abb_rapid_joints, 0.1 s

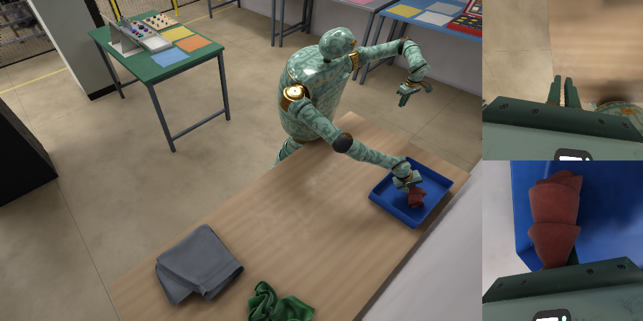R joints 86 7 -107 48 93 -36 107, 698 -30 835, 50 33 -80, -59 -54 -59, 10. L joints 110 64 -92 122 138 -117 79, 408 281 1040, 0 1 -100, -31 -95 -1, 9. Torso joints 309. Base. Camera 725 -1112 1975, -52 41 -75, 68 73 -6
T_ROB_R: MoveAbsJ [85.7,7.3,-107.5,47.8,93.1,-36.5,107.0], vmax, fine, tool0;
T_ROB_R: g_MoveTo 9.9;
T_ROB_L: MoveAbsJ [110.5,63.6,-92.3,121.7,137.9,-116.6,79.4], vmax, fine, tool0;
T_ROB_L: g_MoveTo 8.8;
Set_torso [308.7];
Set_base [0.0,0.0,0.0];

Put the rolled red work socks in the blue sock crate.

T_ROB_R: MoveAbsJ [84.8,5.3,-106.5,44.3,94.1,-36.6,105.0], vmax, fine, tool0;
T_ROB_R: g_MoveTo 6.3;
T_ROB_L: g_MoveTo 9.4;
Set_base [0.1,0.0,0.0];
